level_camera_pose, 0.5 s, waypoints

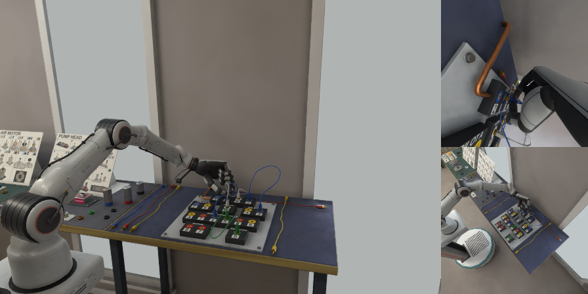R 30 569 1336, 58 50 -64, 72 6 70, 3, tips 25 48 155, 26 82 158, 9 63 89, -14 61 80, -31 59 73. Base. Camera 1477, -1 26 97, 100 2 0
R508642584558550436572506570003t500500500i500500500m500500500r500500500l500500500 B500500500

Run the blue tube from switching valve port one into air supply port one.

R508639584545575452572501569008t499497500i499505499m500499516r500496514l500499509
